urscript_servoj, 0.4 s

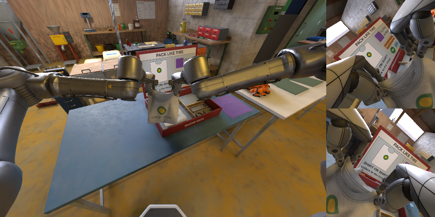R joints 101 58 -98 127 45 -62 95, 635 -67 319, 19 2 -98, 95 24 19, 0, tips 17 43 134, 25 57 136, 4 51 135, -11 51 132. L joints 82 54 -74 127 44 -77 82, 636 65 319, 19 -2 -98, -95 24 -19, 0, tips 17 -43 134, 27 -57 136, 2 -53 135, -11 -50 131. Torso joints 704. Base. Head 0 42. Camera 139 1 649, 74 0 -67, 0 -100 0
servoj([1.7673, 1.0147, -1.7141, 2.2231, 0.7775, -1.0864, 1.6563]) # right
rq_move(255) # right
set_thumb([0.017, 0.043, 0.134]) # right
set_index([0.025, 0.057, 0.136]) # right
set_middle([0.004, 0.051, 0.135]) # right
set_ring([-0.011, 0.051, 0.132]) # right
servoj([1.4394, 0.9495, -1.2962, 2.2141, 0.7735, -1.3421, 1.4367]) # left
rq_move(255) # left
set_thumb([0.017, -0.043, 0.134]) # left
set_index([0.027, -0.057, 0.136]) # left
set_middle([0.002, -0.053, 0.135]) # left
set_ring([-0.011, -0.050, 0.131]) # left
set_torso([0.704])
set_base([0.000, 0.000, 0.0000])
set_head([-0.0015, 0.7329])

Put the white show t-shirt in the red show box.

servoj([1.7669, 1.0139, -1.7141, 2.2211, 0.7783, -1.0847, 1.6550]) # right
set_thumb([0.022, 0.080, 0.114]) # right
set_index([0.020, 0.032, 0.124]) # right
set_middle([0.006, 0.040, 0.128]) # right
set_ring([-0.011, 0.052, 0.132]) # right
servoj([1.4393, 0.9493, -1.2964, 2.2123, 0.7745, -1.3418, 1.4361]) # left
set_thumb([0.022, -0.079, 0.114]) # left
set_index([0.019, -0.034, 0.124]) # left
set_middle([0.006, -0.041, 0.128]) # left
set_ring([-0.011, -0.052, 0.131]) # left
set_base([0.026, -0.124, 0.1457])
